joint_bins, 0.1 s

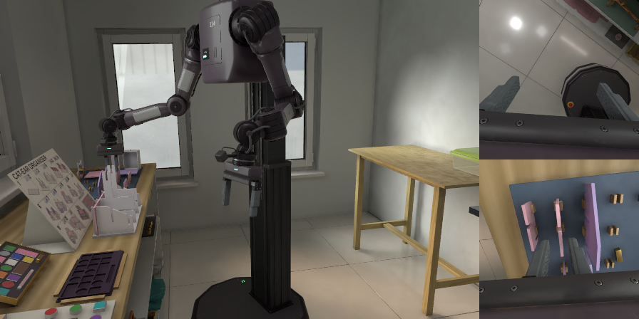R joints 12 20 33 59 -45 -76 -63, 433 -503 855, 0 0 -100, 94 -34 0, 26. L joints -30 -9 43 116 -62 -68 31, 245 369 903, 17 3 -99, 17 -99 0, 110. Torso joints 920. Base. Camera 697 1179 1251, -48 -85 -22, -87 50 -3

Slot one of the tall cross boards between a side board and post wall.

129 131 123 121 132 134 126 61 128 128 128 128 128 128 128 255 128 128 128 128
